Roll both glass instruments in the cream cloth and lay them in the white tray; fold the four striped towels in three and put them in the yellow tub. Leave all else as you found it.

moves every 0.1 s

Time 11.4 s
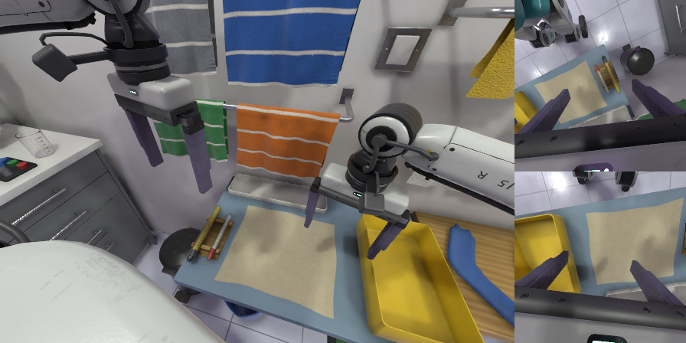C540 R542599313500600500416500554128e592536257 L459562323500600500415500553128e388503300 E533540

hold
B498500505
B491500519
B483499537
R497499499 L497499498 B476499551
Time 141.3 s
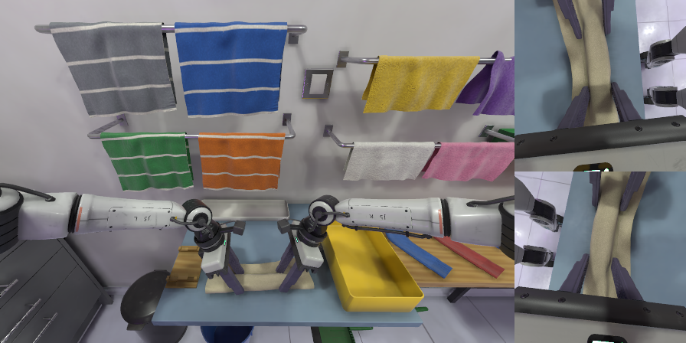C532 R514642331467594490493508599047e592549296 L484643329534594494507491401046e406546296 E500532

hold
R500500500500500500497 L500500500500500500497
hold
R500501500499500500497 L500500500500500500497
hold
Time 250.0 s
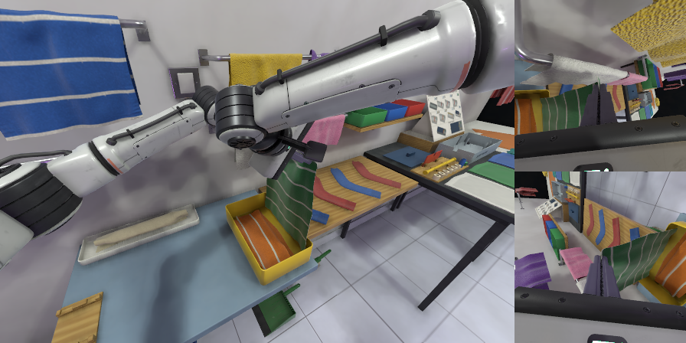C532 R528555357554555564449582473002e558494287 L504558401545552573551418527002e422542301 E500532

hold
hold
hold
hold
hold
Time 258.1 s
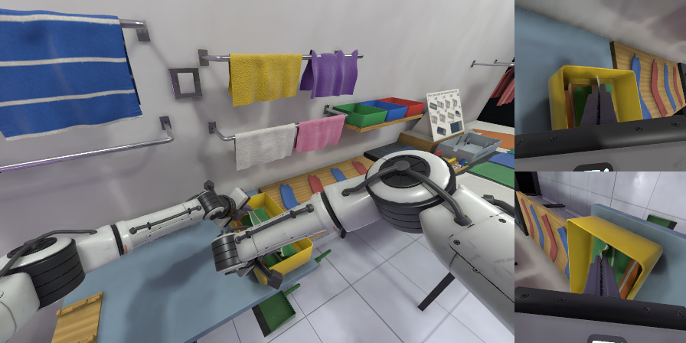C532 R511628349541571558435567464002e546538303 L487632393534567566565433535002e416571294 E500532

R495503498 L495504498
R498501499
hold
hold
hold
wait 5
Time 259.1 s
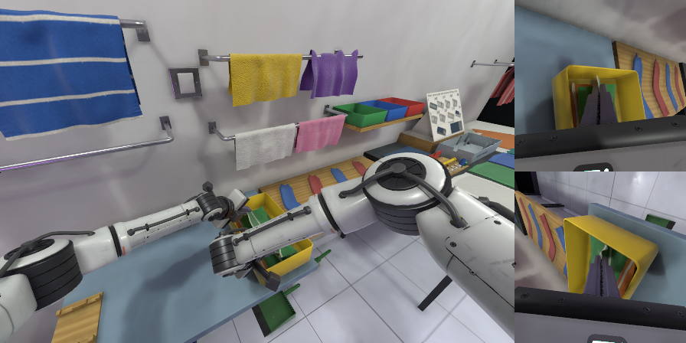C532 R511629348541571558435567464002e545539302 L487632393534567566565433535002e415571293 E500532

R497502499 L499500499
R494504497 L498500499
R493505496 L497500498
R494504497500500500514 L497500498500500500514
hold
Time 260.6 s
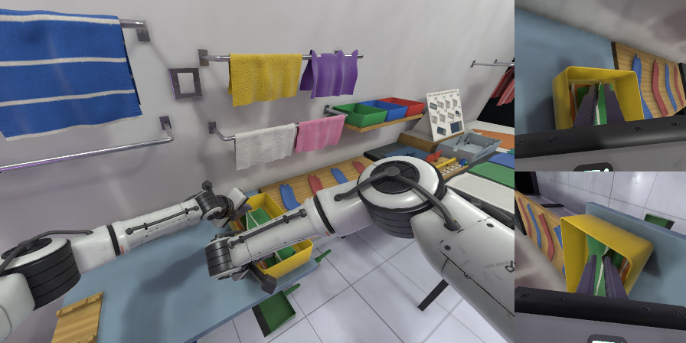C532 R509630347541571558435567464016e543540302 L486631393534567566565433535016e415571293 E500532

R495494497 L495493497
R491491496 L492491496
R490488495 L490489495
R489487494 L489487494
R488486493 L489485494
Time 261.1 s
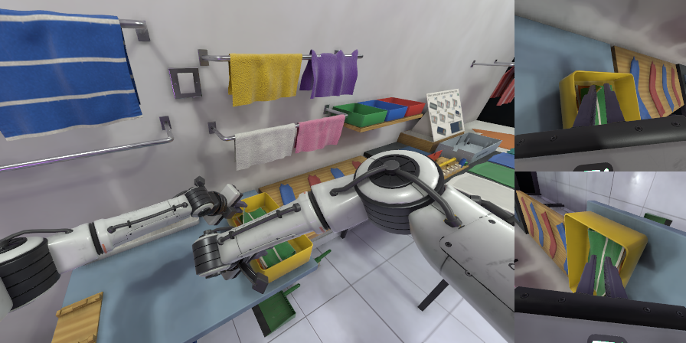C532 R504624345541571558435567464016e541538302 L481625390534567566565433535016e408568292 E500532

R487484494502497497500 L488484494502496498500
R488483495504493495500 L486484494503492495500
R488482495504491494500 L483482491504491494500
R489480494504490494500 L480479488505491494500
R490479492505490494500 L477477483505490494500
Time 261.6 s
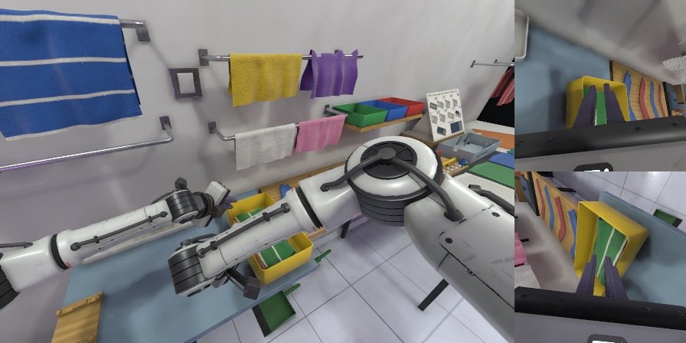C532 R497613341538563568447575461016e536533300 L472615384529559575553425539016e398569286 E500532

R492477490505491494500 L474476478504490494500
R493477489504492494500 L473475475504491495500
R494479490504493494500 L474476475504492495500
R496482491503494496500e495485495 L478480478503494496500
R498487493502495497500 L483486483502496497500
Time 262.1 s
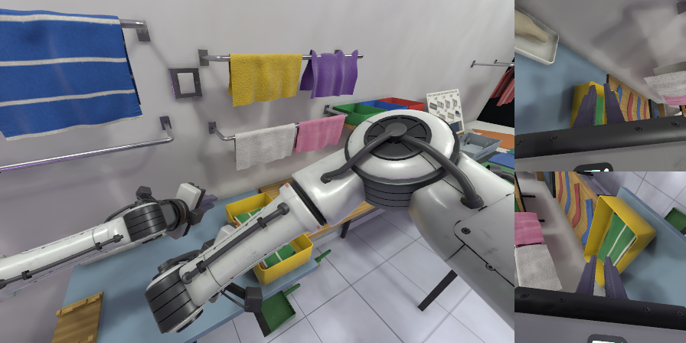C532 R494602336533554577460582460016e533525298 L459602372522551583540418540016e384570273 E500532

R499493497 L491492491501498499500
L497499497500499500500
L500500501
hold
hold
hold
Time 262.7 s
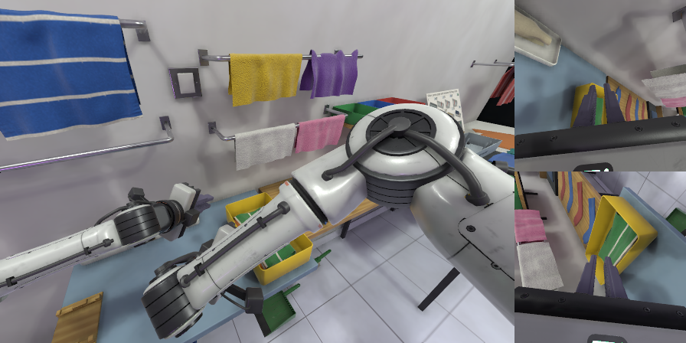C532 R494601335533553578461583460016e533523297 L457601370521551583539417540016e381569271 E500532

B500500504
B500500514
B500500529
L498500499 B500500544
R499500500 B500500555
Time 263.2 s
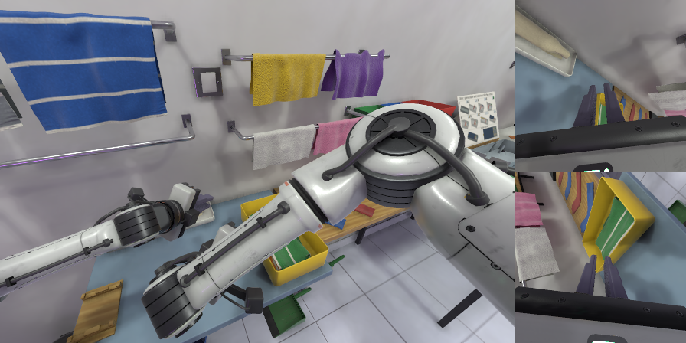C532 R494601335533553578461583460016e534523296 L457601370521551583539417540016e382569274 E500532

B500500564
R499500499 L499500500 B500500569
B500500571
B500500569
B500500564
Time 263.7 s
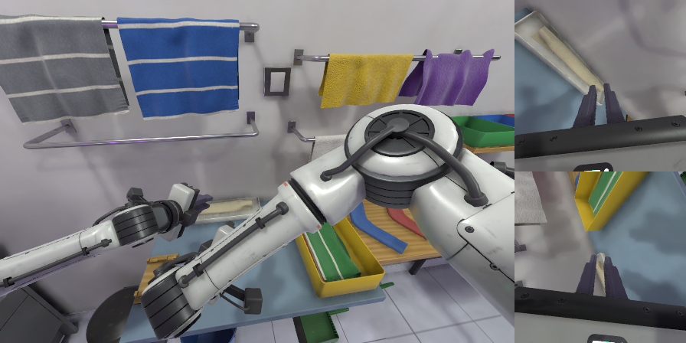C532 R494601335533553578461583460016e534523296 L457601370522551583539417540016e382569274 E500532

B500500555
L501500500 B500500543
B500500529
R501500501 L502500500 B500500514
R502500501 L502500501
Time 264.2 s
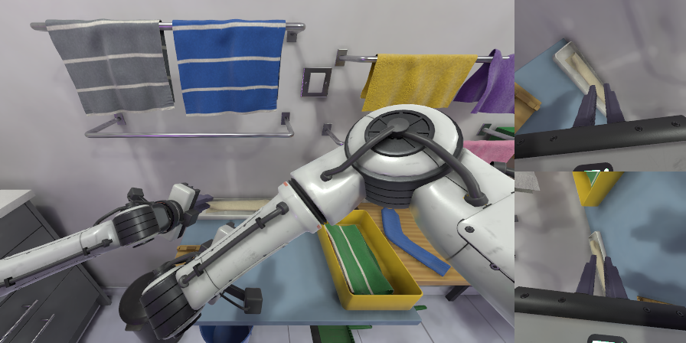C532 R494601335533553578461583460016e532523297 L457601370522551583539417540016e381569271 E500532

hold
hold
hold
R501493503502498499540 L501493500502498499540
R503485506505496498540 L502486499505496498540
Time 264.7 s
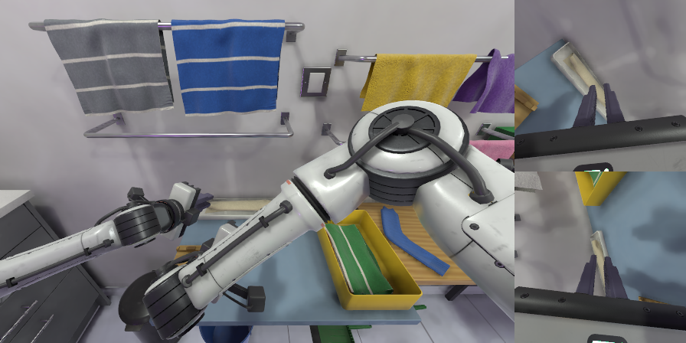C532 R494599336531551580463584461016e533522297 L458599370520549585537416539016e382569271 E500532

R506477509508494497540 L503479498508494497540
R506471511510492496540 L503472498510492496540
R507466513512491495540 L503468498512491495540
R507464514513491495540e508475493 L503465497513491495539
R507463514513491495539e508475491 L503465497513490495500
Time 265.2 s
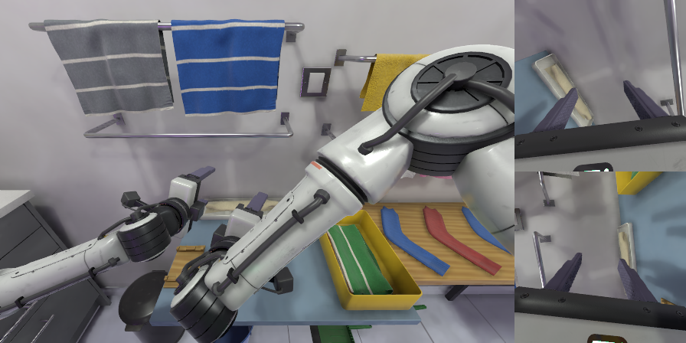C532 R498582343521531593475593474085e537512295 L459583369510529595525407525095e385574272 E500532

R507462513513491495500e510476491 L502465497513490494500
R507463513512490495500e512477491 L503465497512490494500
R507463513513490494500e512478491 L503465496512490495500
R507463513513491495500e512479490 L503465496513490495500
R506463513513491495500e513480489 L502465496513490495500
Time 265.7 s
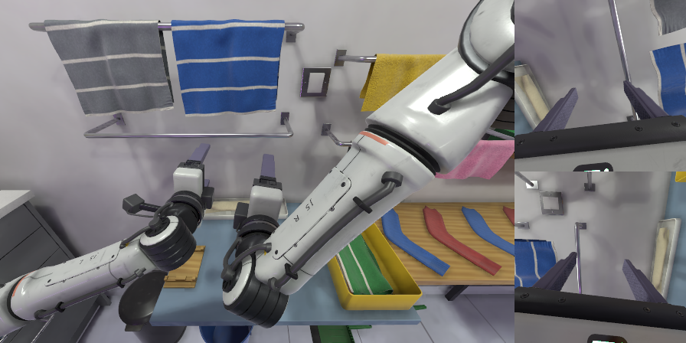C532 R502561350505506600487599494095e544499290 L461563367493505600512401506095e395579278 E500532

R506463513513490495500e514480488 L502465495513490495500
R507463512513490495500e514481488 L503465495513490495500
R506463511513491495500e518485491 L503465495513490495500
R506463511513491495500e528492496 L503466495513490495500
R506464511512490495500e537497499 L502466495513490495500
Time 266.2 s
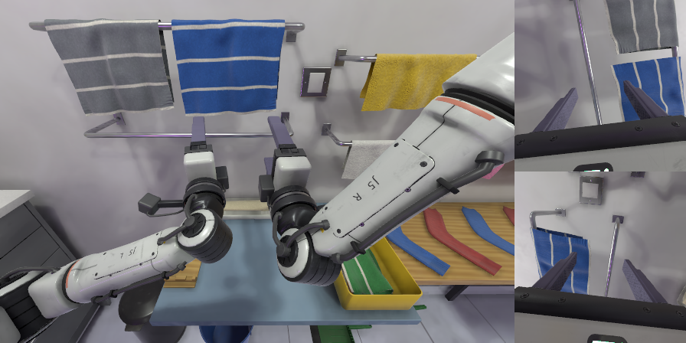C532 R505541357486483597496598517095e554491285 L462544364474482595504402483095e409581286 E500532

R507464511512490495500e542500499 L503466494512490495500
R506465510512491495500e541503498 L503468494511491496500
R505468508512492496500e539506498 L502471495511492496500
R504475507510493496500e534508498 L501477495509493496500
R503483505507495497500e527508499 L501484496506495497500e515499504
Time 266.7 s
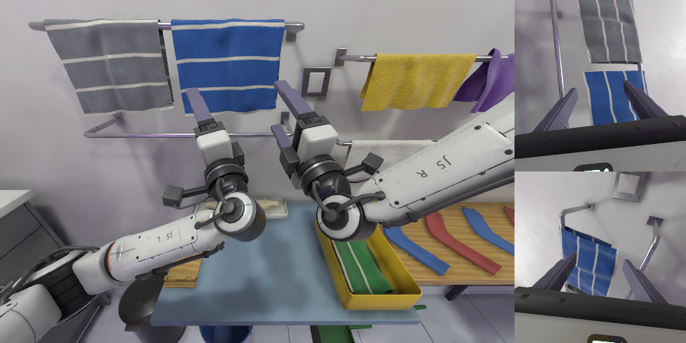C532 R508525361470466589500593536095e575493284 L463529361458468585500406465095e422577292 E500532

R502491502503497499500 L501491498504497499500e509502501
R500497500
hold
hold
R499500503e502504503 L498499502
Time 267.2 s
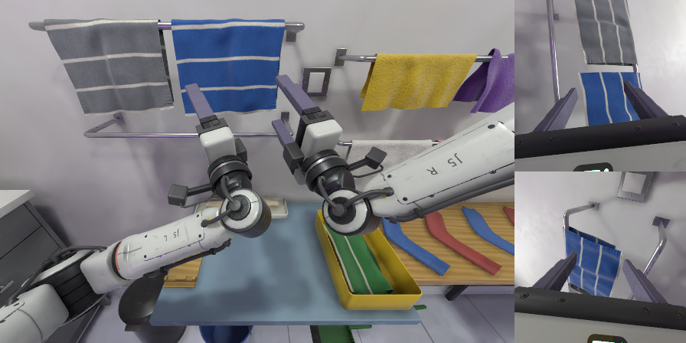C532 R508523362468465588499593537095e579494283 L464527361456466583501407462095e424577293 E500532

R498500506e504507505 L496499505
R497501508e504509506 L494499508
R496501509501500500500e503510506 L493498510
R496500511e502510506 L493498512
R495500513e502509506 L493498513499501500500
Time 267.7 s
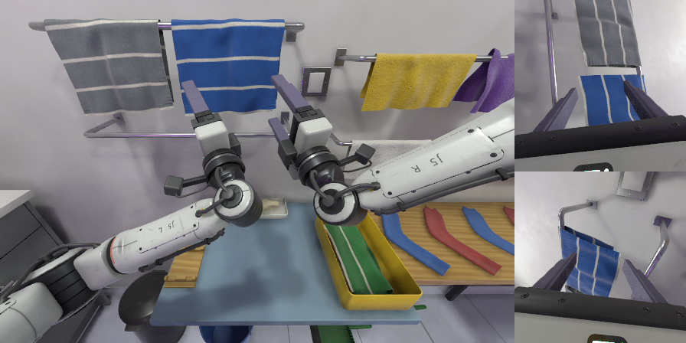C532 R506523367468464588499593538095e581499286 L460526366456466583500407462095e422576293 E500532

R495500513e505510506 L493498513
R495500513e506514507 L493499513
R496499514e507515507 L493499514
R496498513e507515506 L494498514
R496496512e505511504 L495497512
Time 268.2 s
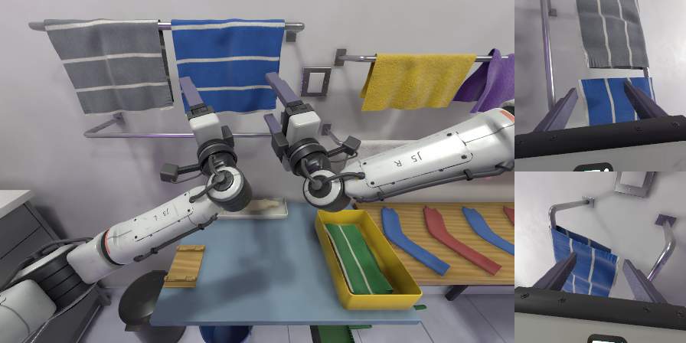C532 R503523374468464588499593538095e583506290 L457525373457467584500407463095e420575293 E500532

R497495510e503508503 L496495509
R498495508e503506502 L496495506
R498496506500500500460e503506502 L498496504500500500460
R499498502500500500460e504506502 L499498502500500500460
R500501500500500500460e504507502 L500500500500500500460
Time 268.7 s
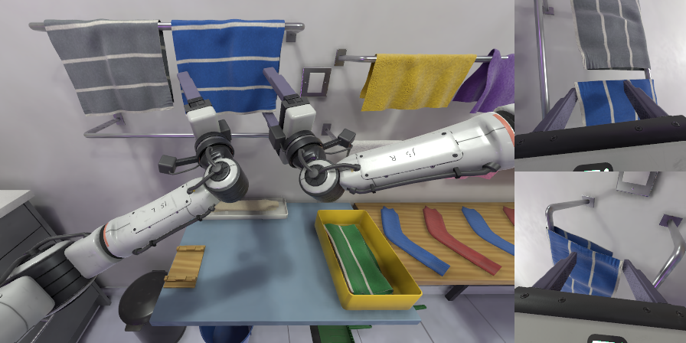C532 R502521377468464588500593538085e585510292 L455523376457466584500407463095e419573294 E500532

R500502498e505509502 L500503499
R500503498500500500460e505508501 L500504498500500500460
R500503498500500500460e503505501 L500504497500500500460
R499504497500500500465 L500504497500500500490
R499504496 L500504497500500500460
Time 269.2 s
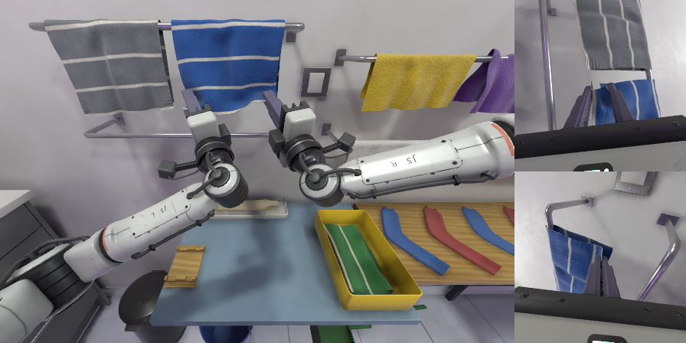C532 R502522376469464588499593538002e586513292 L455525375457467584500407463034e419574293 E500532

R500505497 L500504497500500500490
R501504497 L500503497500500500468
R500503498 L500503497
R500502499
R500502499
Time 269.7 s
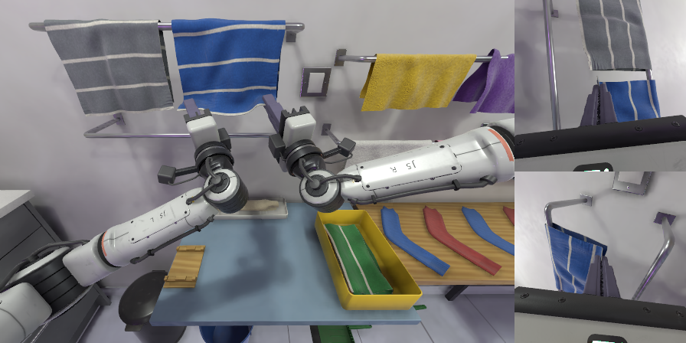C532 R502524375468464588499593538002e587514293 L455527373457467584500407463002e418575292 E500532

L500501500
hold
hold
hold
hold
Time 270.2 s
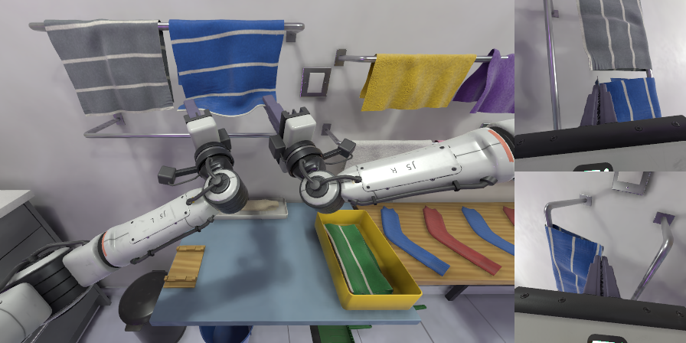C532 R502525375468464588499593538002e587515293 L455527373457467584500407463002e418576292 E500532

hold
hold
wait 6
Le496493502
L501500500e490476508
Le486464511
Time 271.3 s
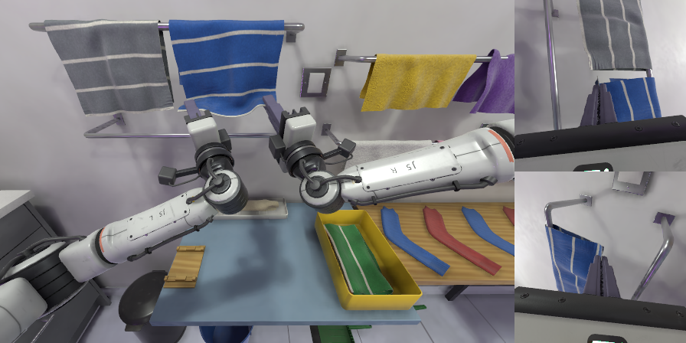C532 R502525375468464588499593538002e587515293 L455527373457466584500407463002e416571294 E500532

L500500500500500500500e488461510
Le490460508
Le495459507
Le496458505
R500500500 Le501460504
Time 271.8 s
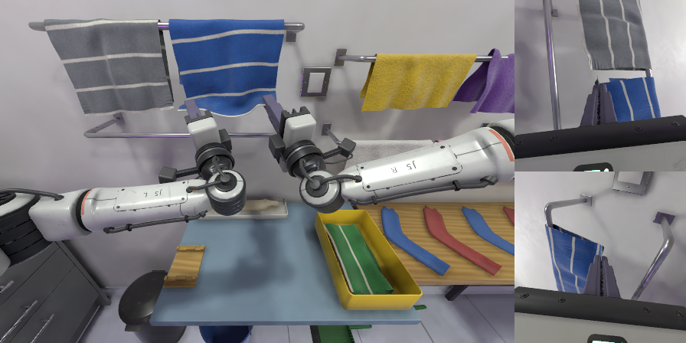C532 R502524375468464588499593538002e587514293 L455527373457466584500407462002e412549298 E500532

Re501500500 L500501500e503460502
Le506461501
Le508460499
L501500500499500500500e512461498
Le513461496
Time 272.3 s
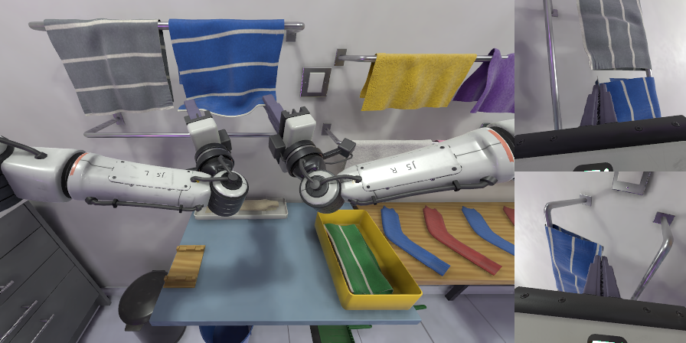C532 R502524375468464588499593538002e587515293 L455527373457466584501407462002e415527298 E500532

Le516463495
L500501500e519464493
Le523466492
R500501498499500500500 L500501499498500500500e517473492
R501503495496500500500 L500502496495500500500e505484494
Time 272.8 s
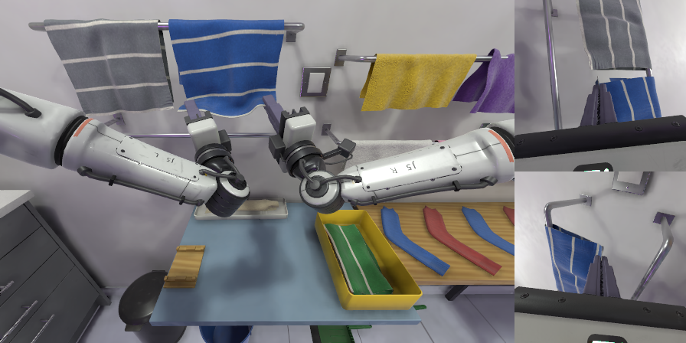C532 R502525374468464588499593537002e587515293 L455527373458466584501407463002e425509294 E500532

R503506490492501500500 L501505492492501500500e495492495
R504508486490502500500 L502506489490502500500e490491493
R505510483488502500500 L503507487488502500500
R506511481486502500500e506486490 L505507486487503501500e491487490
R507512480486503501500e506485489 L505508486486503501500e493485489
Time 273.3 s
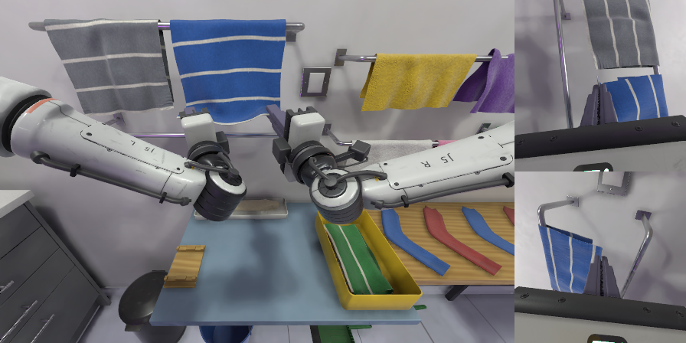C532 R505529367471483594500598518002e591509288 L457531367461483590500402482002e421503290 E500532

R506511479486503501500e505486489 L505508485486502501500e493487490
R507511479485503500500 L505509485486502501500
R507510479485503500500 L506509485486503501500
R507510478486504501500 L507508484486503501500
R508509477486505502500 L508508485486504501500
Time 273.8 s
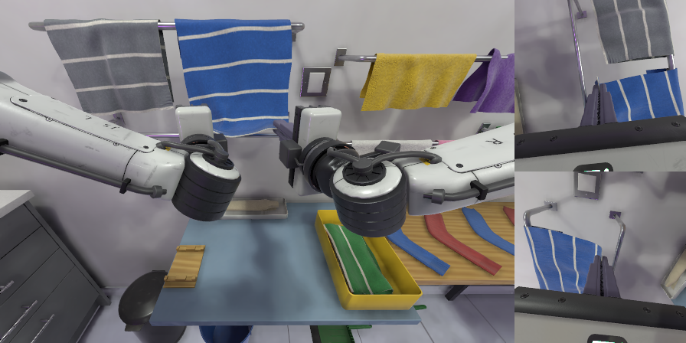C532 R508534356476506597500600494002e594502282 L460535359465505594501400506002e416498286 E500532

R509509477486505503500e502487489 L509507485487505502500
R509509476486506502500 L510508485487506503500
R510509476487506502500 L510508485487506503500
R510509475487506502500 L511508484486505502500
R510508475487505502500 L512507485487505502500
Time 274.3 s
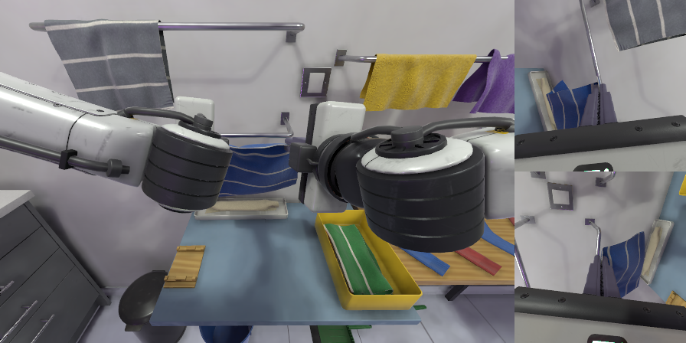C532 R514540341486531594493594467002e595496277 L466540350475530592508406533002e412495282 E500532

R509506476487505502500 L512506486488505502500e498494494
R507505480489505502500 L510506488490504502500
R506504485492504502500e501493492 L507504491492503501500
R504503491495502501500 L505503495495502501500
R502502496
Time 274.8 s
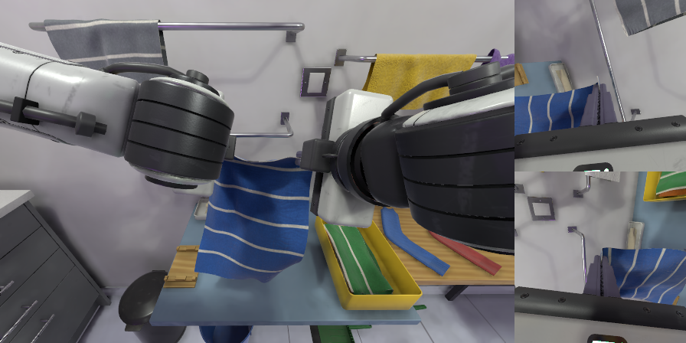C532 R518542331491547588487587453002e597493272 L471542344480544587513413547002e412493280 E500532

L501501499499500500500
hold
hold
hold
hold
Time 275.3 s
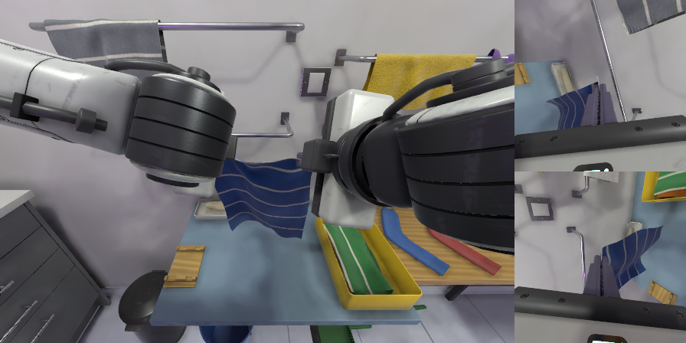C532 R518542331491547588487587452002e597493272 L471542344480545587513413548002e412493280 E500532

hold
hold
hold
hold
hold
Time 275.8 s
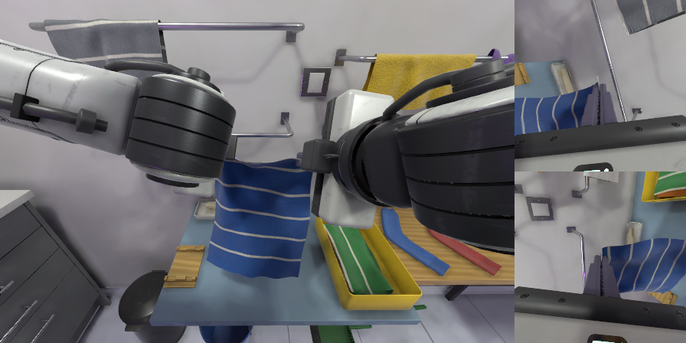C532 R518542331491547588487587452002e597493272 L471543344480545587513413548002e412493280 E500532

hold
B500500499
B500500493
B500500480
B500500465
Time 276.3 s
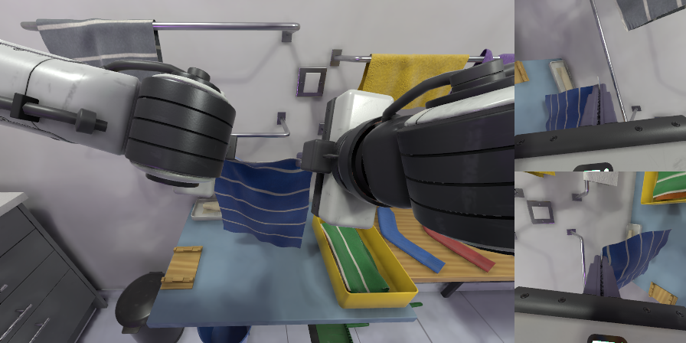C532 R518542331491547588487587452002e597493272 L471543344480545587513413548002e412493280 E500532

R502500499 L502500500 B500500452
L502500501500501500500 B500500442
B500500434
R500500500499501500500 B500500430
B500500429
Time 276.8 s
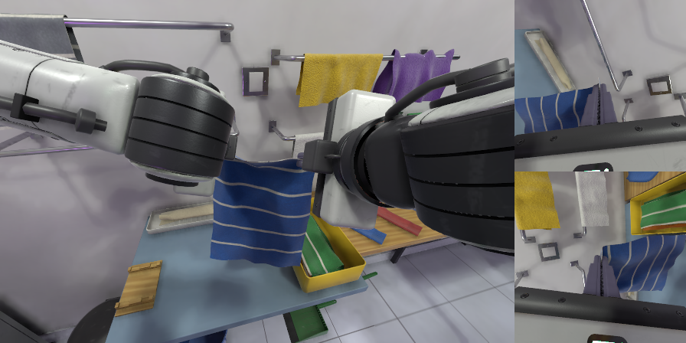C532 R518542331492547588487587452002e597493272 L471543344481545587513413548002e412494280 E500532

R500499500500500500500 B500500432
B500500438
R500500500 B500500448
B500500460
B500500474
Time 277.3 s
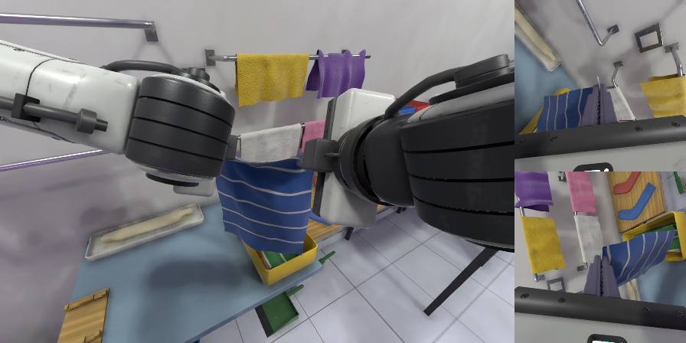C532 R518542331491547588487587452002e598493271 L471543344481545587513413548002e412494281 E500532

R499500500 L499500499 B500500489
R498500500 L498500499
hold
hold
hold
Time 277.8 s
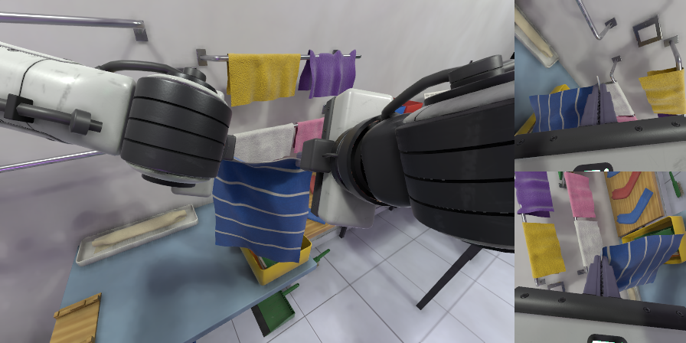C532 R518542331492547588487587452002e597493272 L471543344481545587513413548002e411494280 E500532

hold
hold
hold
hold
hold
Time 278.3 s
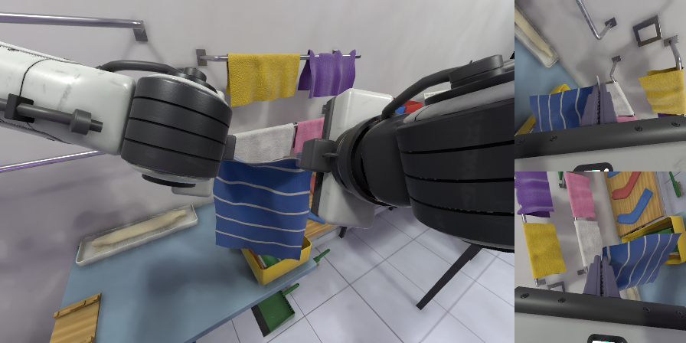C532 R518542331492547588487587452002e597493272 L471543344481545587513413548002e411494280 E500532

hold
hold
hold
hold
hold
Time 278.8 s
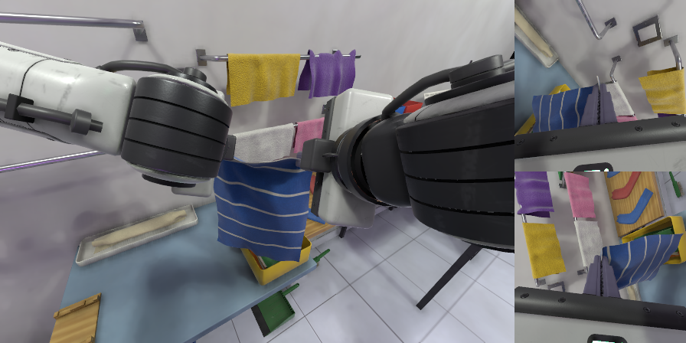C532 R518542331492547588487587452002e597493272 L471543344481545587513413548002e411494280 E500532

hold
hold
hold
hold
hold
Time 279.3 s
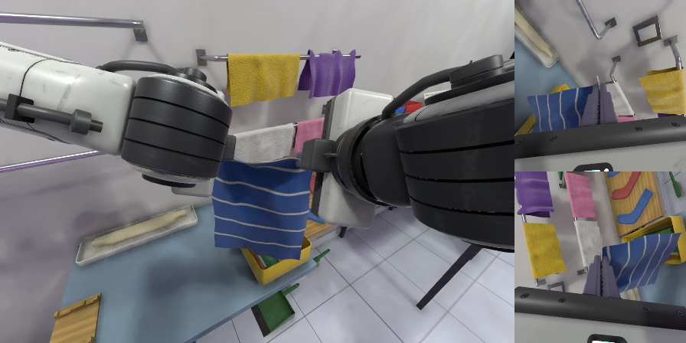C532 R518542331492547588487587452002e597493272 L471543344481545587513413548002e411494280 E500532

hold
hold
hold
hold
hold
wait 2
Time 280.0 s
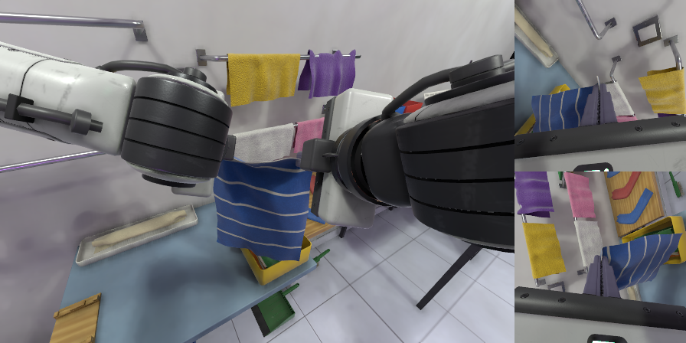C532 R518542331492547588487587452002e597493272 L471543344481545587513413548002e411494280 E500532

hold
hold
hold
hold
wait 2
L500500501
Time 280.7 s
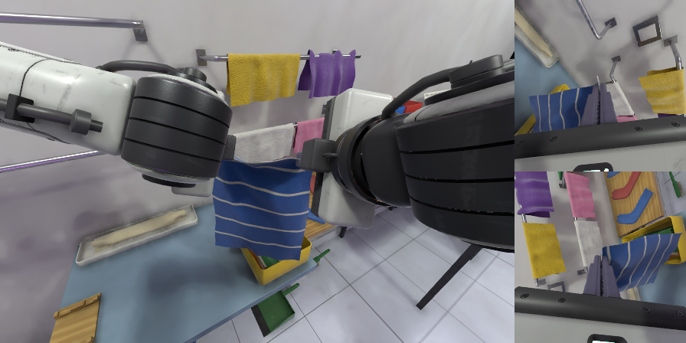C532 R518542331492547588487587452002e597493272 L471543344481545587513413548002e411494280 E500532

R500499501500501500500 L501499503500501500500
R500499502500502500500 L501499504500502500500
R500499502500502500500 L501499505500502500500
R500498502500503500500 L501499507500503500500
R501498502500504500500 L502498509500503500500
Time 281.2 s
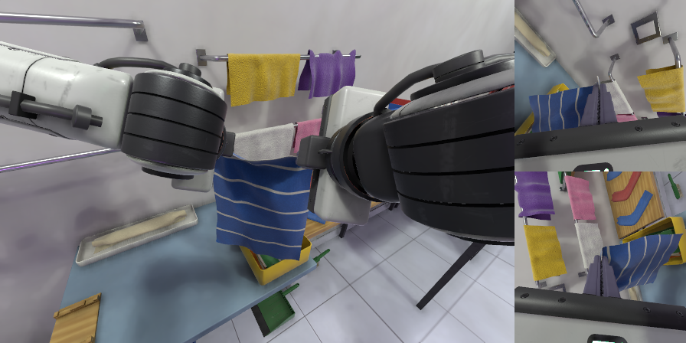C532 R518542332494547588486587452002e594492273 L471542346483545588514413548002e410495280 E500532

R501497504500505500500 L503497512500505500500
R501496506500506500500 L505496515500506500500
R501496507500508500500 L506495519500508500500
R501496508500509500500 L508495523500509500500
R501497509500510500500 L508496524500510500500
